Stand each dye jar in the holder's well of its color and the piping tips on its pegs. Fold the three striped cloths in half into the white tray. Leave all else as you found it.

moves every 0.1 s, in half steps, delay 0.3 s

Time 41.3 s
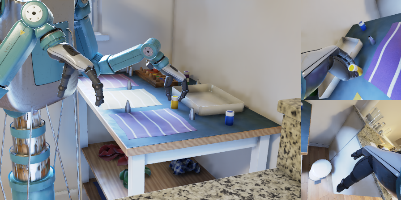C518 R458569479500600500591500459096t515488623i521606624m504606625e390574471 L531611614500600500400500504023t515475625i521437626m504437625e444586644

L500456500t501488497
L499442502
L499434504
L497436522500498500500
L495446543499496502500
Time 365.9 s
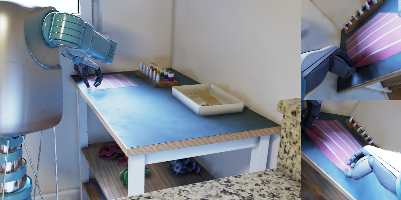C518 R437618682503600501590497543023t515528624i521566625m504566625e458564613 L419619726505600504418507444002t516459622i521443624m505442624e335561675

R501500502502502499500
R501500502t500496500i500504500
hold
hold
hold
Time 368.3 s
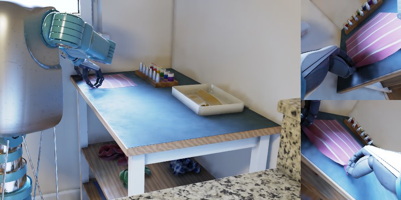C518 R438619682505600502590494542001t517543620i521558623m504562623e458565613 L419619726505600504418507444002t516459622i521443624m505442624e335561675

Rt499497502i500500501
Rt499496502m500499501
Rt499496502i500501501m500500501
Rt499496502
Ri500501500
Rt499496501i500501500
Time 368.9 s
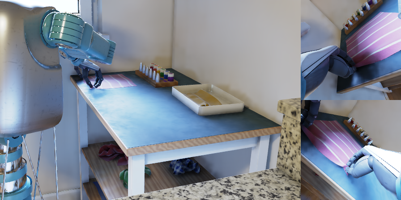C518 R438619682506600503590493542004t516540622i521558624m504560625e458565613 L419619726505600504418507444002t516459622i521443624m505442624e335561675

Rt499495501i500502500m500501500
Rt499497501
Rt500501500i500498500m500499500
Rt500505499i500495499m500497499
Rt500506498
R500502500i500497499
Ri500498499
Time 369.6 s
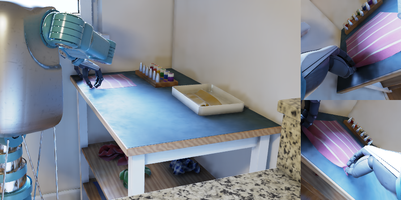C518 R438619682506600503590494542003t516540623i521558624m504559625e458565613 L419619726505600504418507444002t516459622i521443624m505442624e335561675

R500502500
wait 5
R500500500 L500500500
R500498500 L500498500
R500496500 L500496500
R500492500 L500494500
R500488500 L500488500t500497499
R503486501 L503484501
R503482501 L503482501
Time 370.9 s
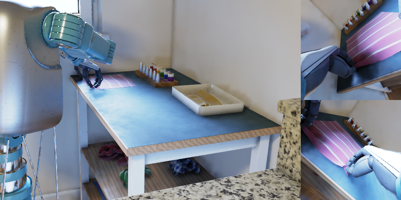C518 R438619682506600503590494542001t516542622i521557624m504559624e458565613 L419619726505600504418506444001t516459622i521443624m505442624e335561675

R503480501 L504480500
R503480501m500498500e506480506 L502480499
R502480499e507476508 L502480499
R502480499e507478505 L503480501
R502482499t500504499e505482504 L503480501
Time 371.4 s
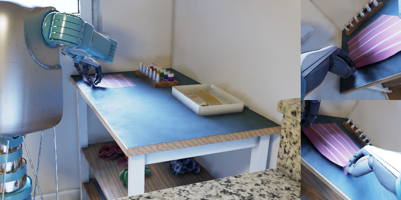C518 R438614682506600503590494542001t516542622i521557624m504559624e459562614 L420615726505600504418506444001t516459622i521443624m505442624e334559675

R503486501e504486503 L503484501
R502490499 L500490500
Ri500497499
Rt500504499
hold
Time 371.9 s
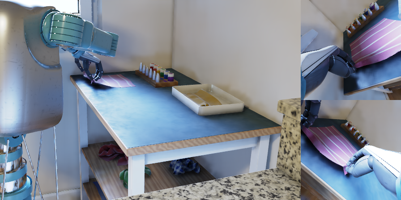C518 R439610682506600503590494542000t516542622i521557624m504558625e461558614 L420610726505600504418506444001t516459622i521443624m505442624e334557676

hold
R503496501499500498500m500498499 L502498499
R503492501501500497500 L504492500
R504486500 L506484499501502497500
R509478500503500496500 L506478499502502495500
R512468500503500494500 L509470500503502494500e493486504
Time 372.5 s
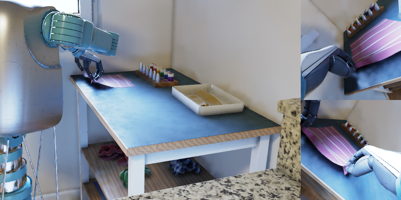C518 R439609682506600503590493542000t516542622i521557624m504558625e461557615 L420609726505600504418506444001t516459622i521443624m505442624e335557676

R514462501502500492500 L512462500505502493500e494482506
R516456500502500492500e512466505 L515456499505502493500
R518452499504500491500e515454506 L517452498505502493500
R518450499504500491500e516458500 L517448498507500492500
R518450499504498491500e513468500 L513448495506500490500
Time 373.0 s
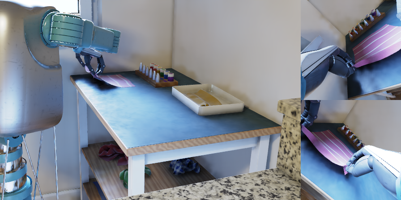C518 R442601682511599505590488542000t516542622i521557624m504558625e464553615 L423602726510599507417512445001t516459622i521443624m505442624e333554677

R518448499504496491500e517470498 L512448493506498490500
R520448498504496491500 L511446494506496490500
R521448497504494491500 L511446492507494492500
R520446496504492491500e521460493 L510446490507494492500
R520446496504492491500e524448489 L508446486507492492500
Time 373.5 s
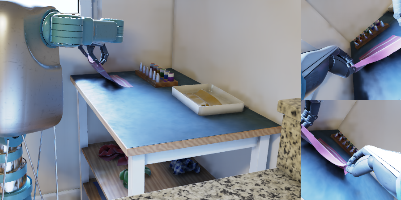C518 R447588682519598510588478543000t516542622i521557624m504558625e468543615 L427588725518598512419522446001t516459622i521443624m505442624e331550678

R519448494504490491500e525452487 L506446485504490491500
R521448493506490490500e525464487 L504448486505490493500
R521446493506490490500e527468483 L504450486505490493500
R523448492504488491500e530468479 L505452484507488492500
R523448492505486493500 L505450479507488492500
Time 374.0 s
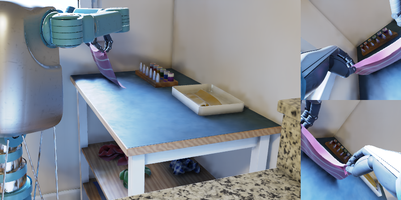C518 R453574681526595516582469549000t516542622i521557624m504558625e475532612 L429574722525595519425531442001t516458622i521443624m505442624e330546678

R521452489505484493500 L503454476506486494500
R522458486505482493500 L502462474504486495500
R519466485504482495500 L502468474505486497500
R519470485503482496500 L499474473504486498500
R518472483503480496500 L497478474504486498500
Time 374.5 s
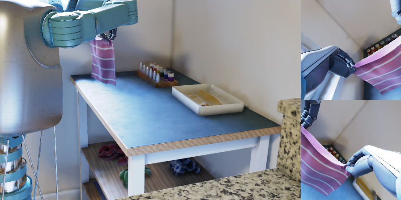C518 R459560679531592524572461557000t516542622i521557624m504558625e483525605 L430561717528592527434539435001t516458622i521443624m505442624e330543678

R518474483504480498500 L496482472504486498500
R516478484504482498500 L497482470504486498500t500497499
R515482485504484498500e527490467 L495482466502484499500
R511484487502486499500e526490468 L494482464502482499500
R509486488502486499500 L495482462502482499500
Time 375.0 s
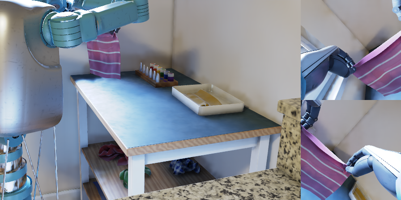C518 R463553675529590533560456567000t516542623i521557624m504558625e493523596 L430555710527590534444543429001t516458622i521443624m505442624e333542679

R509488488502486499500 L495482462502482499500e525482500
R510488490502488499500e521508475 L494482464504482498500
R509490491502492499500e514510483 L496486468502486499500
R506494494502494499500 L496488477502488499500
R505496497500494500500 L499492485501492502500
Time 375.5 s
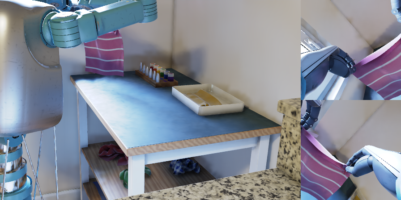C518 R466549672526589538550454573000t516542623i521557624m504558625e499522588 L428550701522589540457546422001t516458622i521444624m505442624e338538679

R504496498500496500500 L500496491501496502500
L500498496500498500500
L499500498
hold
hold
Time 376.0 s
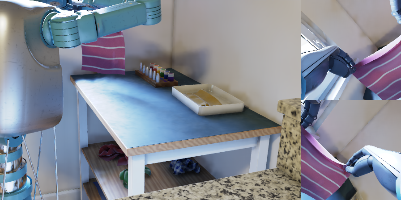C518 R467547671524588540546453575000t516542623i521557624m504558625e501523586 L427547696519588543463547420001t516458622i521444624m505442624e342537678

hold
hold
hold
hold
hold
